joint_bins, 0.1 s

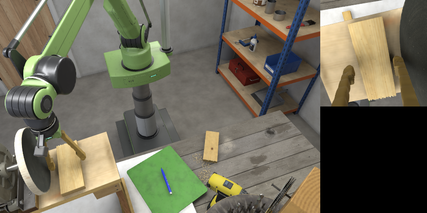R joints 27 36 99 0 89 -30, 807 -386 427, 0 -1 -100, 5 -100 1, 77. Torso joints 336. Camera 1279 -195 1061, -67 17 -72, 31 95 -6

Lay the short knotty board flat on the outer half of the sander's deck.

125 124 128 128 128 131 255 128
